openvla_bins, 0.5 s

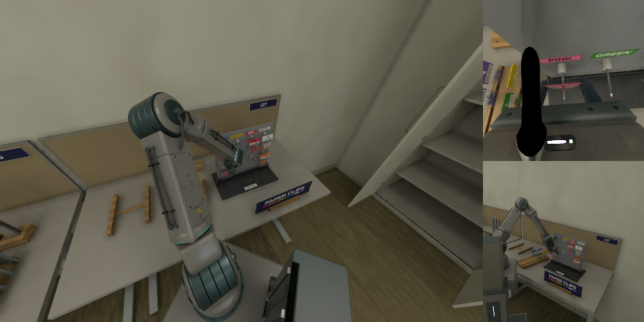R -83 38 882, -24 25 94, 92 -26 30, 64. Base. Head -69 43. Camera 787, 0 -73 -68

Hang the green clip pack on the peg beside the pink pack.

128 128 128 128 129 127 160 128 128 128 128 128
